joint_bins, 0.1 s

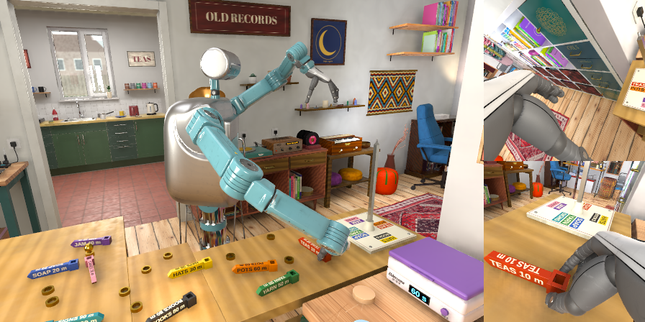R joints 59 57 -85 54 145 -59 -59, 455 -363 17, -31 43 -85, 81 59 0, 19, tips 15 23 124, 16 70 125, 6 44 75. L joints 125 22 -81 91 84 -97 68, 485 69 482, 0 0 -100, -100 0 0, 96, tips 15 12 123, 21 -106 124, 4 -106 125. Torso joints 383. Base. Camera 295 -1192 559, -12 96 -26, 99 12 -3

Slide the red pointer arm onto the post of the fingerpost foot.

128 128 128 128 128 128 128 39 128 129 128 128 126 128 128 128 128 128 128 128 128 128 128 128 255 128 128 128 128 128 128 128 128 128 128 128 128 128
